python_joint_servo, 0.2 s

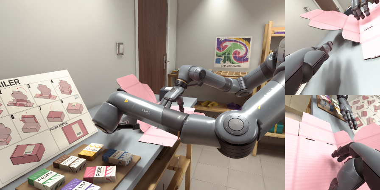R joints 35 36 -39 113 55 -73 -2, 539 -22 897, 0 1 -100, 49 87 0, 96, tips 17 -13 122, 29 106 123, 6 107 124, -18 107 121. L joints 31 48 -14 75 97 -65 -58, 657 295 868, 17 -28 -95, -50 80 -32, 27, tips 58 -103 74, 33 -140 101, 6 -153 101, -22 -144 97. Torso joints 632. Base. Camera 209 938 1240, 45 -86 -24, -89 -46 -1
right.servo_j([0.603, 0.626, -0.674, 1.972, 0.952, -1.267, -0.031])
right.gripper.move(0.096)
right.move_thumb(0.017, -0.013, 0.122)
right.move_index(0.029, 0.106, 0.123)
right.move_middle(0.006, 0.107, 0.124)
right.move_ring(-0.018, 0.107, 0.121)
left.servo_j([0.536, 0.834, -0.241, 1.308, 1.686, -1.137, -1.012])
left.gripper.move(0.027)
left.move_thumb(0.058, -0.103, 0.074)
left.move_index(0.033, -0.140, 0.101)
left.move_middle(0.006, -0.153, 0.101)
left.move_ring(-0.022, -0.144, 0.097)
torso.move(0.632)
base.move(0.000, 0.000, 0.000)

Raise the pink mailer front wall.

right.servo_j([0.638, 0.645, -0.644, 1.902, 1.122, -1.262, -0.249])
right.move_middle(0.006, 0.106, 0.125)
left.servo_j([0.537, 0.833, -0.241, 1.306, 1.686, -1.137, -1.013])
left.gripper.move(0.026)
left.move_index(0.034, -0.142, 0.097)
base.move(0.000, 0.000, 0.001)
